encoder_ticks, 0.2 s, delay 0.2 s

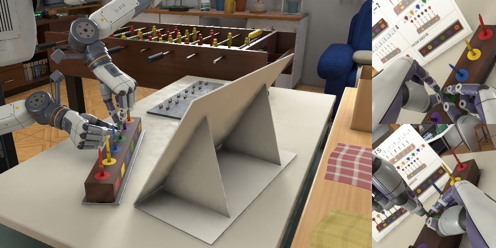R joints -7 -1 -54 106 -65 -48 138, 439 127 73, 62 73 -28, 76 -65 0, 0, tips 15 37 125, 16 55 126, 7 45 62, -10 43 56, -22 41 51. L joints 100 39 -122 134 40 -79 114, 444 136 107, 2 2 -100, -99 -12 -2, 0, tips 16 -38 124, 17 -55 125, 7 -44 66, -10 -41 59, -22 -41 54. Torso joints 656. Base. Camera 1098 -397 448, -58 71 -40, 78 63 0
1974,2034,1437,3258,1312,1503,3623,0,15,37,125,16,55,126,7,45,62,-10,43,56,-22,41,51,3184,2493,660,3570,2500,1147,3341,0,16,-38,124,17,-55,125,7,-44,66,-10,-41,59,-22,-41,54,656,0,0,2048

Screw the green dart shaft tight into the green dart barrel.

1973,2034,1437,3260,1313,1503,3620,0,16,50,121,18,42,122,7,45,62,-10,43,56,-21,41,52,3335,2600,485,3523,2520,1666,2797,0,16,-47,121,18,-45,122,7,-44,64,-10,-43,57,-22,-41,52,655,0,0,2048
